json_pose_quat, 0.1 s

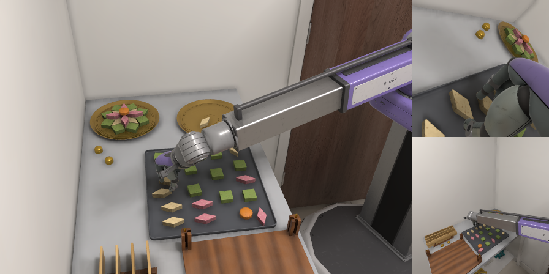R 854 -173 877, 0 0 -100, 17 -98 0, 16, tips 15 23 122, 15 72 123, 6 36 87, -8 32 78, -18 33 70. Camera 1209 662 1753, -40 -68 -61, -87 49 2
{"arm": {"position": [0.854, -0.173, 0.877], "rotation": [0.002, 0.996, 0.087, 0.000], "gripper": 0.016, "thumb": [0.015, 0.023, 0.122], "index": [0.015, 0.072, 0.123], "middle": [0.006, 0.036, 0.087], "ring": [-0.008, 0.032, 0.078], "little": [-0.018, 0.033, 0.070]}}

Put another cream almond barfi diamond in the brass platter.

{"arm": {"position": [0.858, -0.169, 0.876], "rotation": [0.002, 0.996, 0.085, -0.001], "thumb": [0.016, 0.022, 0.122], "middle": [0.007, 0.036, 0.086], "ring": [-0.009, 0.031, 0.078], "little": [-0.018, 0.033, 0.071]}}
